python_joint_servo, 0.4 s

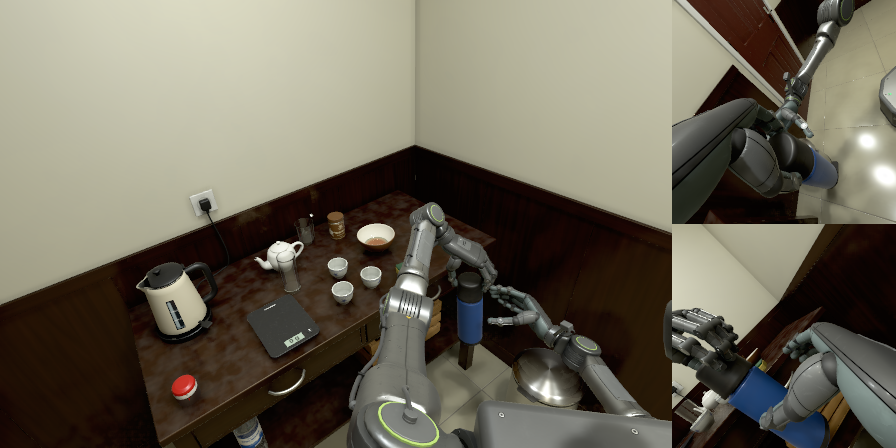R joints 32 -2 50 106 -35 -27, 790 18 27, 18 98 -8, 98 -17 13, 105, tips 18 -6 148, 25 117 149, 5 117 149, -15 118 145, -33 117 126. L joints 62 11 44 57 -100 -85, 777 100 118, 5 -9 -100, 21 98 -8, 64, tips 18 -15 148, 25 -97 149, 5 -98 149, -15 -90 145, -33 -93 130. Torso joints 726. Camera -99 237 904, 81 23 -54, 20 -97 -11
right.servo_j([0.564, -0.026, 0.879, 1.859, -0.609, -0.464])
right.gripper.move(0.105)
right.move_thumb(0.018, -0.006, 0.148)
right.move_index(0.025, 0.117, 0.149)
right.move_middle(0.005, 0.117, 0.149)
right.move_ring(-0.015, 0.118, 0.145)
right.move_little(-0.033, 0.117, 0.126)
left.servo_j([1.085, 0.194, 0.774, 0.993, -1.737, -1.479])
left.gripper.move(0.064)
left.move_thumb(0.018, -0.015, 0.148)
left.move_index(0.025, -0.097, 0.149)
left.move_middle(0.005, -0.098, 0.149)
left.move_ring(-0.015, -0.090, 0.145)
left.move_little(-0.033, -0.093, 0.130)
torso.move(0.726)

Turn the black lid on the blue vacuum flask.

right.servo_j([0.561, -0.027, 0.888, 1.844, -0.607, -0.446])
right.move_middle(0.005, 0.118, 0.149)
right.move_little(-0.033, 0.118, 0.125)
left.servo_j([1.168, 0.158, 0.560, 0.970, -1.656, -1.622])
left.gripper.move(0.049)
left.move_thumb(0.019, -0.054, 0.139)
left.move_index(0.024, -0.074, 0.146)
left.move_middle(0.005, -0.083, 0.146)
left.move_ring(-0.014, -0.087, 0.144)
left.move_little(-0.033, -0.092, 0.130)
